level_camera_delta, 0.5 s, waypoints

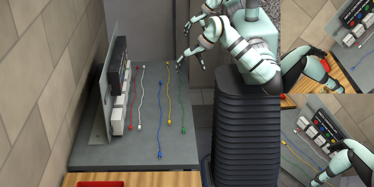R 230 707 1608, 1 100 0, -100 1 6, 81, tips 13 -10 103, 18 89 104, 3 90 105. L 154 673 1196, 1 100 0, 100 -1 -6, 81, tips 13 10 103, 18 -89 104, 3 -89 105. Base. Camera 1117, -4 54 84, 100 7 0

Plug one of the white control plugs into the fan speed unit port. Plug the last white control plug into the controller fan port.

R491557500500500496500 L502545499500500501500 B500500500
